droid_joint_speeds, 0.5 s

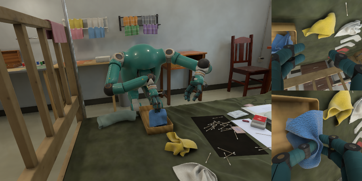R joints 89 40 -55 117 24 -101 80, 576 -53 135, 60 -3 -80, 80 -4 60, 0, tips 0 -8 142, 12 10 145, -12 9 145. L joints 90 59 -31 92 81 -72 -136, 678 130 233, 32 -53 -79, 94 11 31, 45, tips 0 31 146, 12 -30 147, -12 -30 146. Torso joints 170. Base. Camera 1448 -365 597, -93 19 -32, 22 97 -6

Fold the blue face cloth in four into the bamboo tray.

[-0.09, -0.01, -0.11, 0.12, -0.11, -0.05, 0.12, 1.00, 0.000, 0.000, 0.000, 0.000, 0.000, 0.000, 0.000, 0.000, 0.000, 0.00, 0.00, 0.00, 0.00, 0.00, 0.00, 0.00, 0.65, 0.000, 0.000, 0.000, 0.000, 0.000, 0.000, 0.000, 0.000, 0.000, 0.001, 0.000, 0.000, 0.000]
